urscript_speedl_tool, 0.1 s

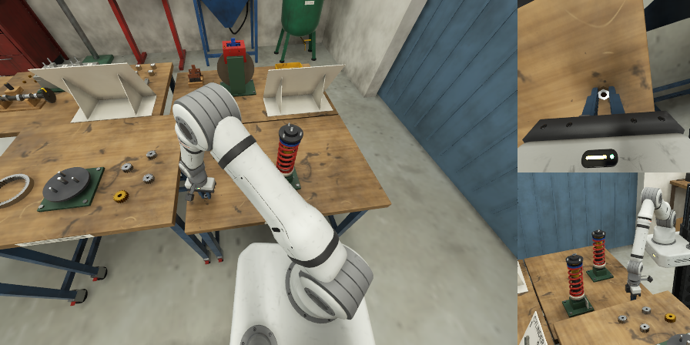R -235 772 421, 0 100 0, -100 0 9, 18. Camera 784, 0 82 58, 100 0 0

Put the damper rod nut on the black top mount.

speedl(in_tool([-0.013, -0.034, -0.130, -0.01, 0.00, -0.74]), a=5)
rq_move(255)
